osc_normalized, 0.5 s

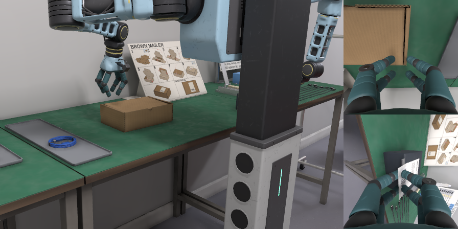R 178 -506 82, 79 -4 -62, 62 -3 79, 0, tips 19 -5 130, 19 8 130, -19 8 131, -19 -5 130. L 484 99 131, 17 -1 -98, 5 100 -1, 22, tips 18 19 132, 19 -19 131, -19 -19 131, -19 19 131. Base. Camera -608 901 426, 67 -69 -27, -71 -70 3

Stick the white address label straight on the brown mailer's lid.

[-0.095, 0.002, 0.157, -0.002, -0.005, -0.001, 1.00, 0.000, 0.000, 0.000, 0.000, -0.008, -0.004, 0.000, -0.002, -0.002, 0.000, 0.000, 0.000, 0.005, -0.002, -0.002, 0.000, 0.000, 0.000, 0.60, 0.000, 0.000, 0.000, 0.000, 0.000, 0.000, 0.000, 0.000, 0.000, 0.000, 0.000, 0.000, 0.000, 0.000, 0.002]
